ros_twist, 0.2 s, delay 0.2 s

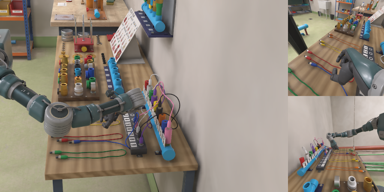R 486 -153 74, -50 -8 -86, -15 99 -1, 12, tips 17 28 106, 17 66 108, 6 43 74, -10 40 66, -21 39 59. Base. Camera 369 -1564 915, 18 88 -44, 98 -18 5

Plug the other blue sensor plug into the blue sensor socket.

twist: {linear: {x: -0.046, y: -0.003, z: -0.019}, angular: {x: 0.00, y: 0.00, z: 0.00}}
gripper: {position: 0.013}
thumb: {thumb_x: 0.000, thumb_y: 0.000, thumb_z: 0.000}
index: {index_x: 0.000, index_y: 0.000, index_z: 0.000}
middle: {middle_x: 0.000, middle_y: 0.000, middle_z: 0.000}
ring: {ring_x: 0.000, ring_y: 0.000, ring_z: 0.000}
little: {little_x: 0.000, little_y: 0.000, little_z: 0.000}
cmd_vel: {linear: {x: 0.000, y: 0.000}, angular: {z: 0.00}}
